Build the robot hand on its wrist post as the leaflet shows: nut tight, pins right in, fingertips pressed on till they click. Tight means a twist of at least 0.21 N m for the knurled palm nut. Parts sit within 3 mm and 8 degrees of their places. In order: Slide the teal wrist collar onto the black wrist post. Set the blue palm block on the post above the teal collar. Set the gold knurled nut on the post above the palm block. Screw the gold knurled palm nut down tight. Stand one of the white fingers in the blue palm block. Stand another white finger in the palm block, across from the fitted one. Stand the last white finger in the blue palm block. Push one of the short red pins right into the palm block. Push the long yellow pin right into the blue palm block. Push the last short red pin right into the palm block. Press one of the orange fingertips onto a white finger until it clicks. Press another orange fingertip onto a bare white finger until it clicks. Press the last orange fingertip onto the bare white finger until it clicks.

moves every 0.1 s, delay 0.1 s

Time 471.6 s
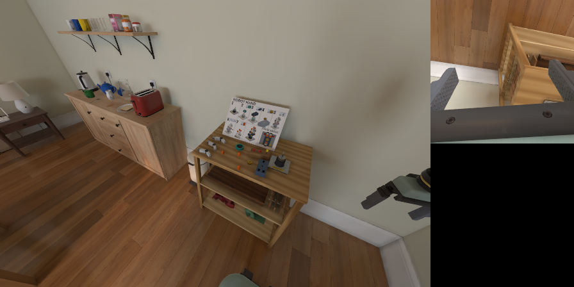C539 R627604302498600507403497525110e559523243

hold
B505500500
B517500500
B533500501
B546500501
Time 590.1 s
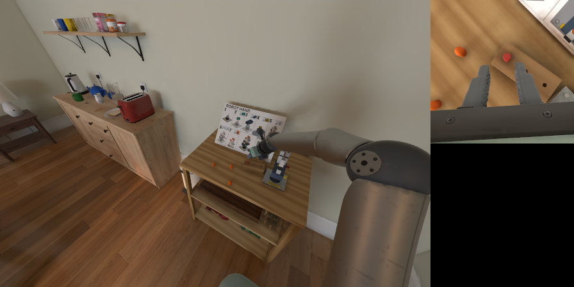C539 R551642399481585550594501534030e572546291

R500510508500503499500
hold
hold
hold
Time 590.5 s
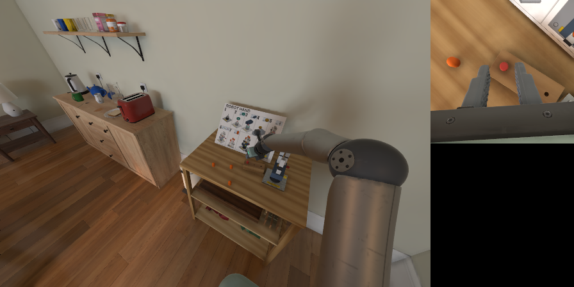C539 R551646402484585551595500530030e568549296

hold
hold
R501501500
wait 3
R499510502
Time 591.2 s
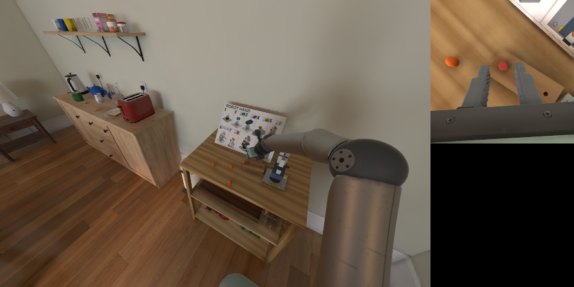C539 R551646402484585551595500530030e569549296

R498519505
R498524507
R498525507
R498522506
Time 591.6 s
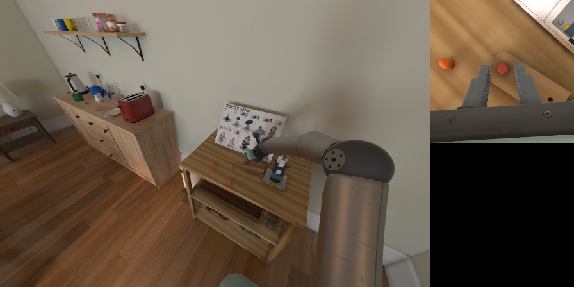C539 R551654405484585551595500530030e569554302

R498517505
R500509502
hold
hold
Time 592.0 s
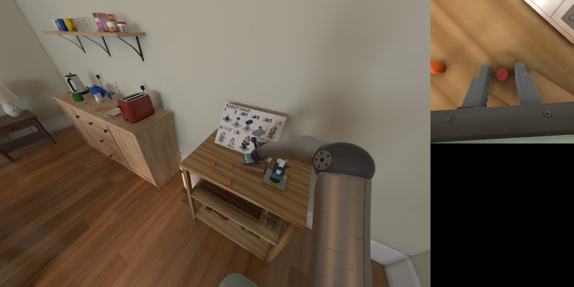C539 R550661406484585551595500530030e569557304

R499500500500500500470
hold
hold
hold
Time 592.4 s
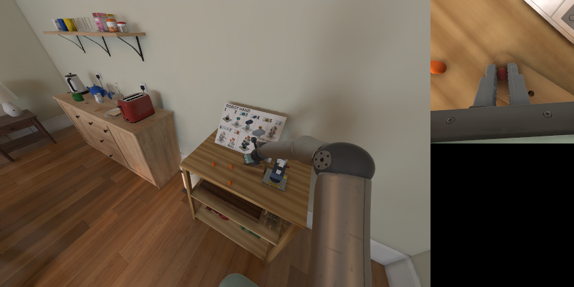C539 R550661406484585551595500530012e568557304

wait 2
R500491500
R500482500
R500477500
R501478500499500499500
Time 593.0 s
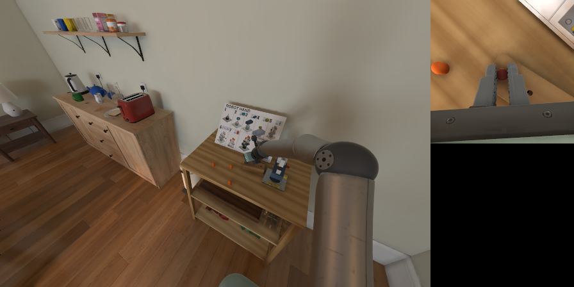C539 R550655406484585551595500530012e568554302

R502481498496499492500
R503485497492498484500
R504490498488497479500
R508496498486497476500
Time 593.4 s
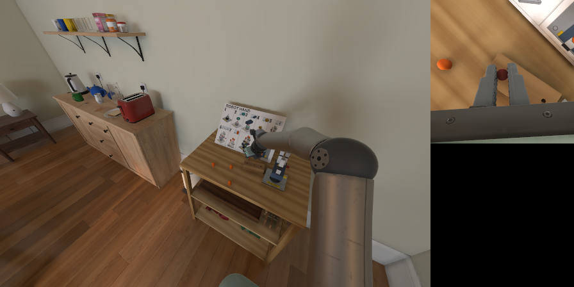C539 R551648406494589545594490532012e560551301

R513501499485498474500
R516502500485499473500
R518503501485499473500
R519504500485499474500
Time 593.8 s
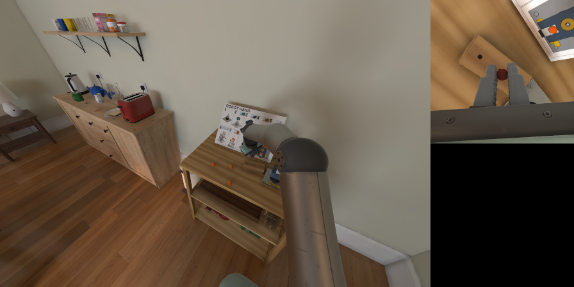C539 R557647405532592522582462542012e542560310

R520506499484500474500
R520506498484500474500
R519504497483500475500
R518502494483501475500
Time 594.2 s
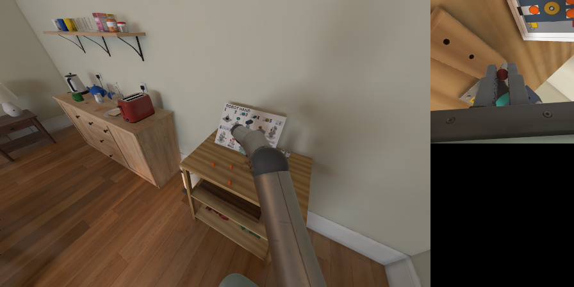C539 R566649404565576501564445554012e532578319

R518501492484501476500
R517499490485500478500
R517498490488500484500
R514499491493500491500
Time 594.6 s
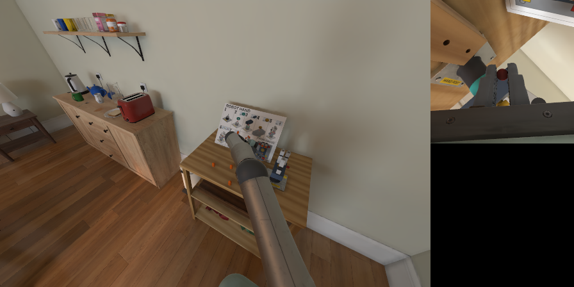C539 R573649401586549486545441567012e528592324

R509499494497500496500
hold
hold
R501501500
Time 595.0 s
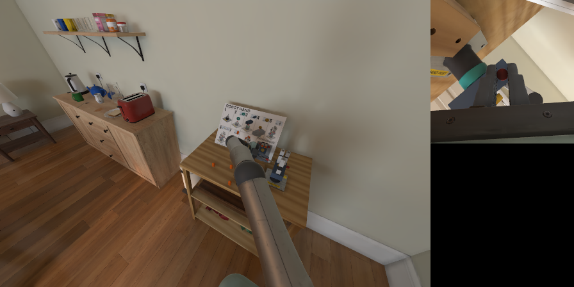C539 R577649399589543484541441570012e528592324

R503501499
R504500498
R504499497
R504500497
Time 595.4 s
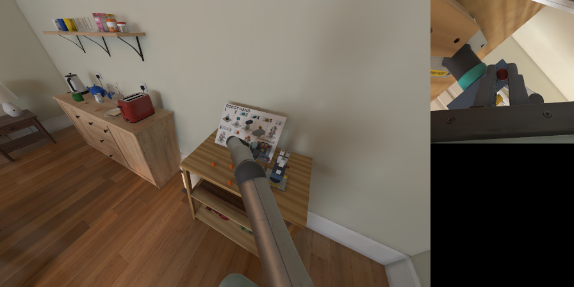C539 R578649398589543484541441570012e528590323

R505500497
R505500497
R505500497
R504500498
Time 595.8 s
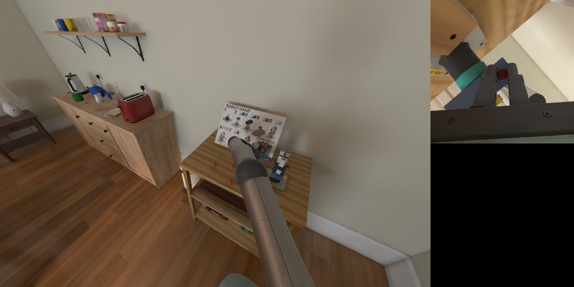C539 R580649397589543484541442570012e528589323

R504500498
R505500497
R505500497
R505500497
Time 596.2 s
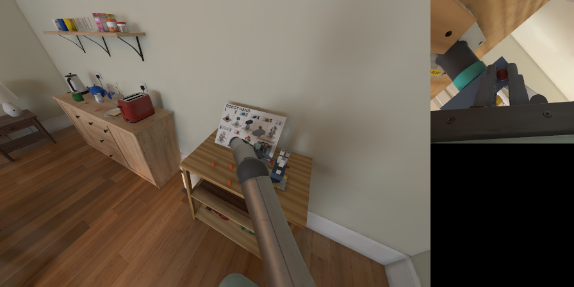C539 R582649395589543484541441570012e529587322

R504500497
R504500498
R505500498
R505500497
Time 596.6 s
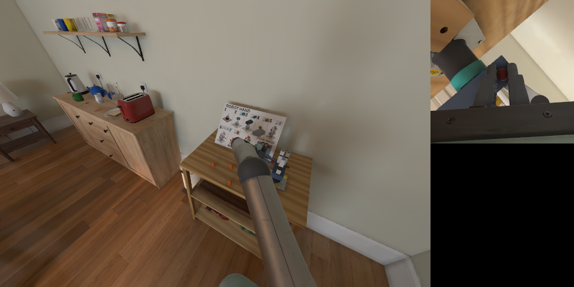C539 R584649394589543484541441570012e530585322

hold
hold
R501500500500500500514
R500500500
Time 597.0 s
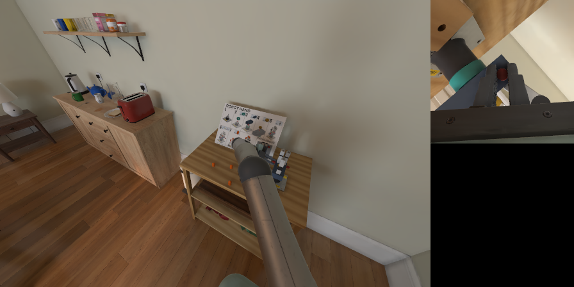C539 R585649394589543484541442570012e530584322

hold
hold
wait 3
R492498503
R482496507501500501500
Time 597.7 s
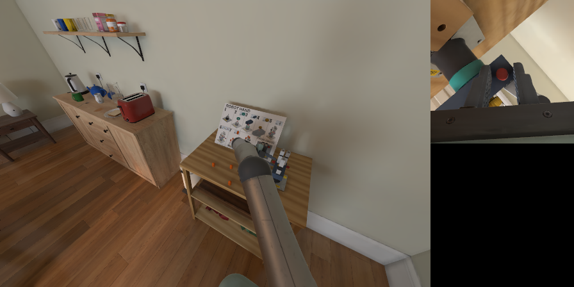C539 R584649394589543484541441570026e529585322

R474496509506501504500
R471496509513502508500
R468498508521503514500
R466500507526504520500
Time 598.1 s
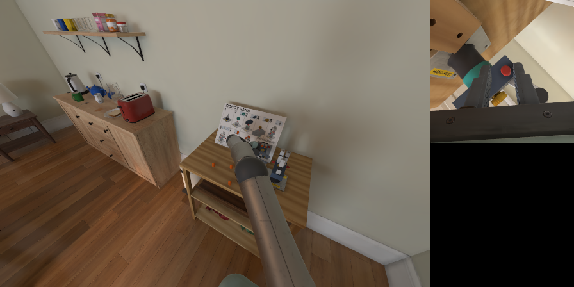C539 R573647398584553489548436560026e527580319

R465502506527505523500
R463505505526506524500
R461507503525507524500
R459508501524508525510
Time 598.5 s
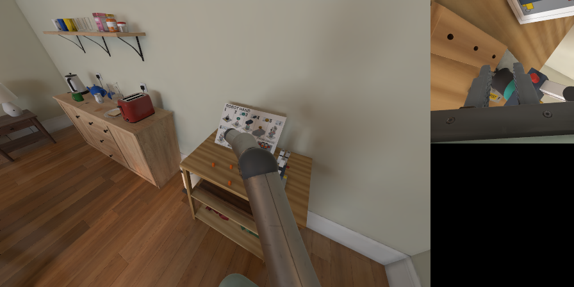C539 R556649401561579511574439528026e528564311

R457508500523508526500
R457508499522508527500
R458508498520509528500
R462507499517508528500
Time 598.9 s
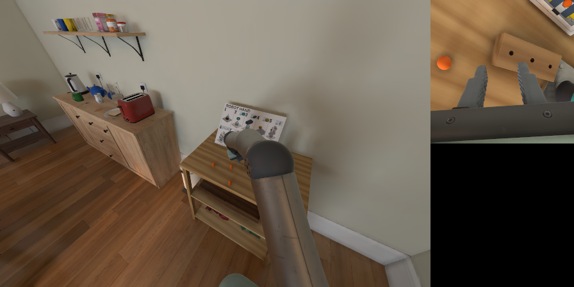C539 R540652401534588532593464502036e529555304

R471506499513506522500
R481504499509504515500
R490502500504501508500
hold
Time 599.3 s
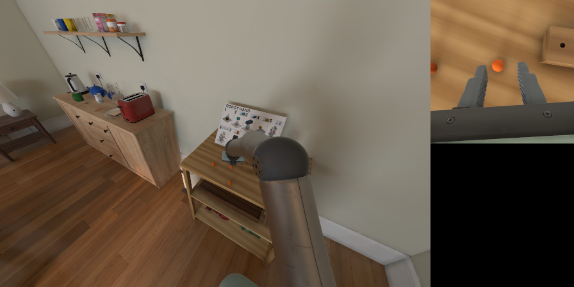C539 R525654400507587550599499488036e532549299

hold
R499500500500500500500
hold
hold
R500510502
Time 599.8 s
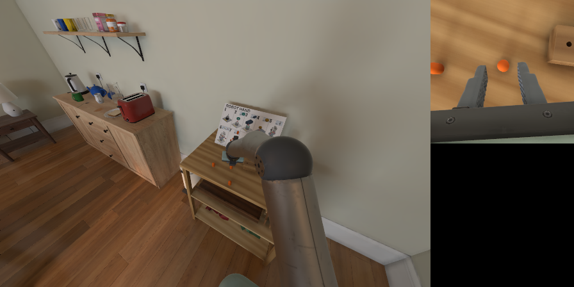C539 R525654400506586550599500488036e532549299

R501520505
R501525507
R501524506
R501521506
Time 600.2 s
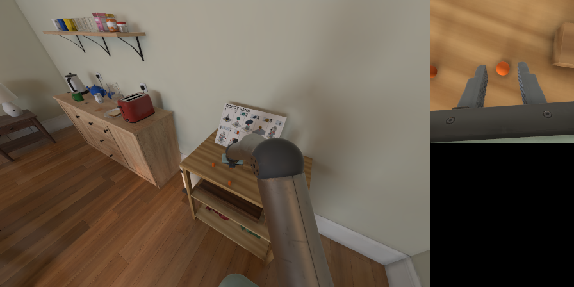C539 R526663402506587550599500488036e531556305

R501517505
R500510502
hold
hold
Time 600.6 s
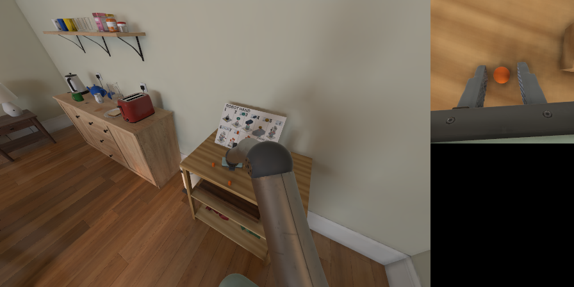C539 R526669404506587550599500488036e530559307

R501500500500500500464
hold
R500500500
hold
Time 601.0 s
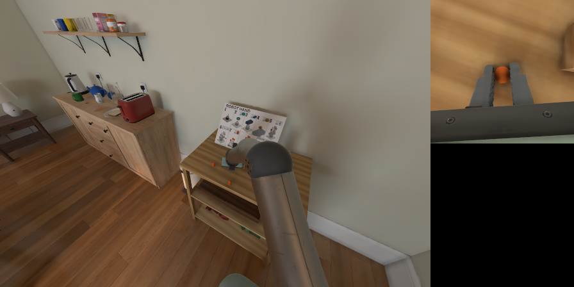C539 R526669404506586550599500488017e530559307

hold
hold
R500490500
R501479500
R508470498500499500500
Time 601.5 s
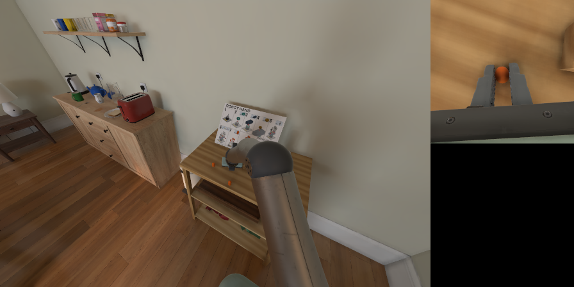C539 R526666404506586550599500488016e531556305

R515466495500498500500
R524462492501497500500
R530460491501496500500
R533460491500495500500
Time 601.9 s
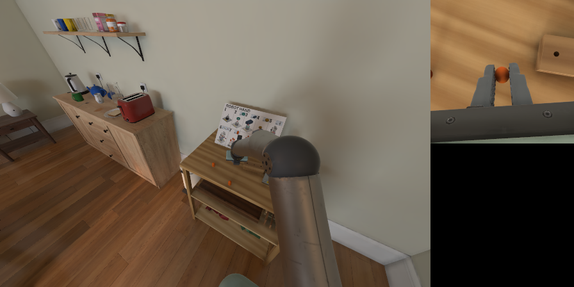C539 R532653402505586551600500491016e538549299

R535461491500495499500
R536462491500495499500
R537463490499495500500
R539465491499495500500
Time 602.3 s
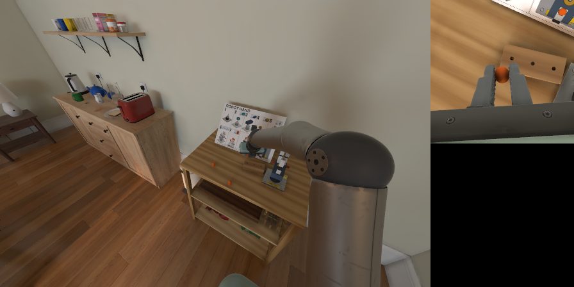C539 R550633397501586551600499499016e556538286

R540467491499495500500
R542470491498495500500
R544472491499495500500
R545476490499494501500
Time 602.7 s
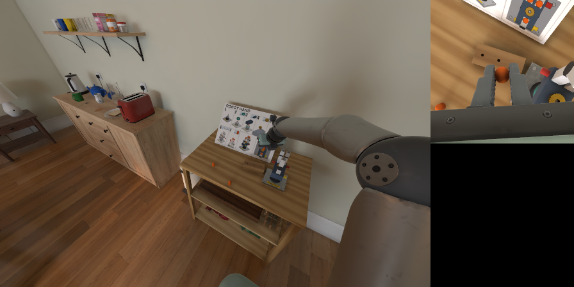C539 R568618393498587550600499507016e567536278

R546480489499494501500
R547487489500494501500
R542496490501495501500
R527509494501496500500
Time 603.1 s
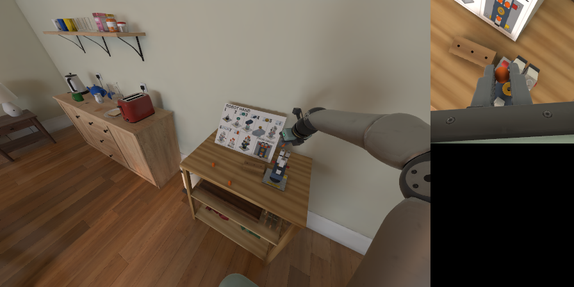C539 R586611388493587549599500516016e575536274

R510518498
R501513500
R500505500500500500500
hold
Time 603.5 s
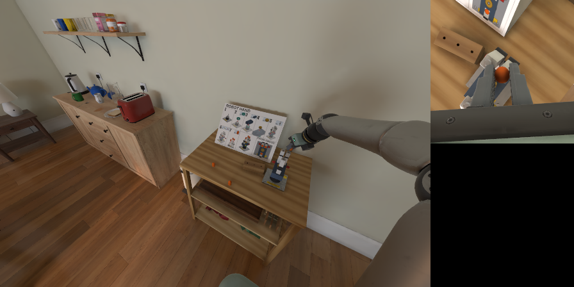C539 R594616387491587549598500519017e580538274

hold
hold
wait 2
R499499500
hold
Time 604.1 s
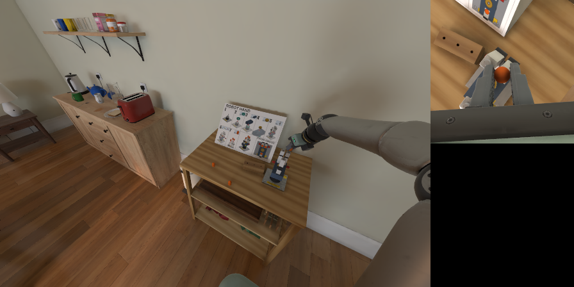C539 R594616387491587549598500519018e580538274

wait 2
R500501500
R500503500e505502500
R500505500
R501505500
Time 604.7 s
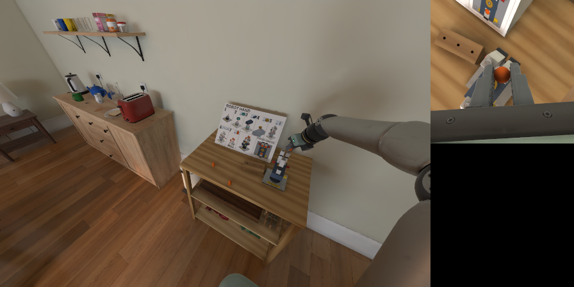C539 R593617387491587549598500519018e581538273

R500504500
R500505500
R500505500
R500505500
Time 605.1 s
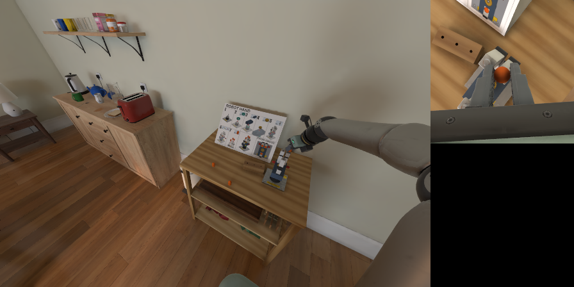C539 R593618387491587549598500519018e581539274

R500505500
R500505500
R500504500
R500504500
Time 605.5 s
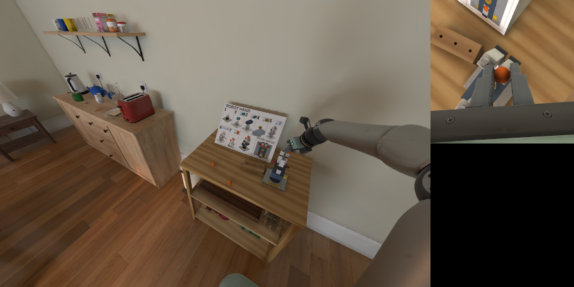C539 R593621387491586549598500519018e582539274

R500505500
hold
hold
R500500501
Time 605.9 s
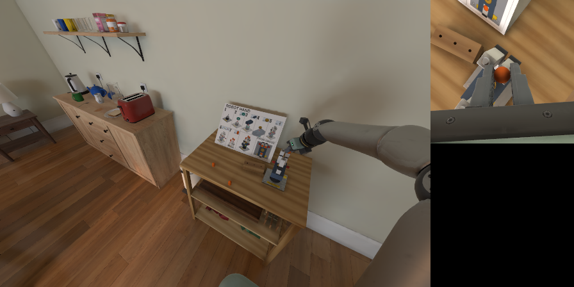C539 R593621387491586550598500519018e582539275

R500497500500500500500
R500496500
hold
hold
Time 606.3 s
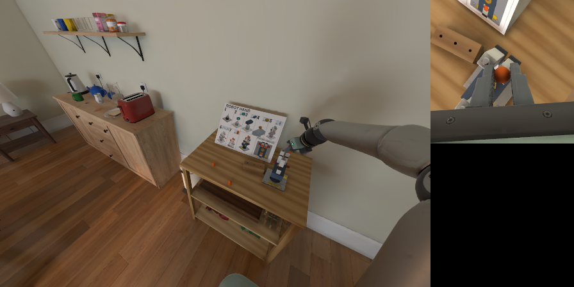C539 R593620386491587549598500519018e582539274

hold
R500499500500500500513
R500500500
hold
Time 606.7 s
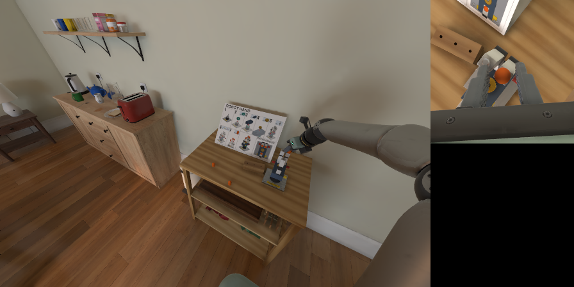C539 R593620387491587549598500519031e582539274

hold
hold
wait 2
R500491498
R500481495
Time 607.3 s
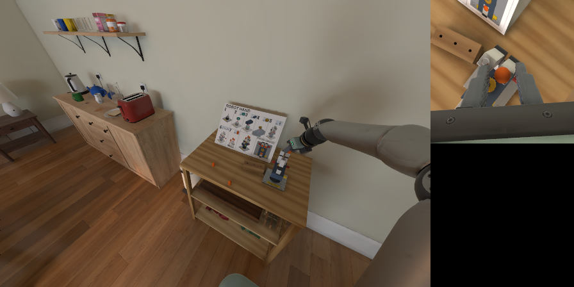C539 R593620386490587549598500519031e581538274

R495474492500503500500
R488473491500506500500
R471486491499508500500
R457503492497509500500
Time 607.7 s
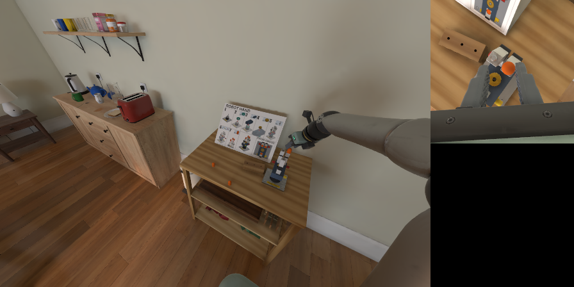C539 R589609383494586550599500513031e573533269

R452515492497508500500
R454521492498508500500
R455525491497508501500
R456527491497508501505
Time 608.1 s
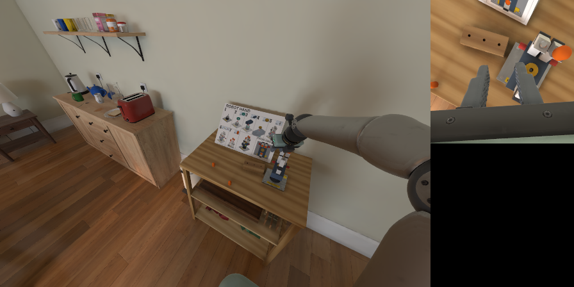C539 R571615380499588547600500502031e564531268

R458529491498509501500
R458531492499509501500
R459532492499508500500
R460532492499508500500
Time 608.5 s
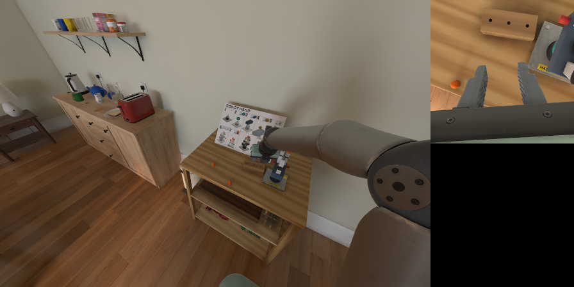C539 R549630376504590544599502487036e552531273

R460532493499508500500
R461533493500508499500
R462533493500507499500
R463531493500507500500
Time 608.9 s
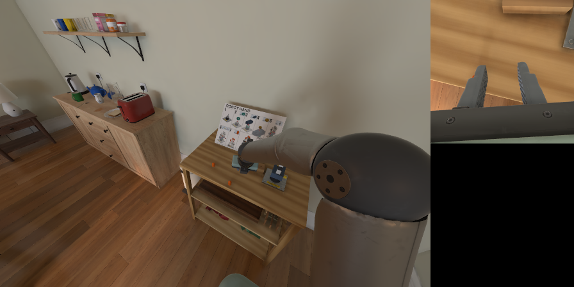C539 R532645372510590542597501475036e538535280

R471524495500506500500
R480516496500504499500
R490508498
hold
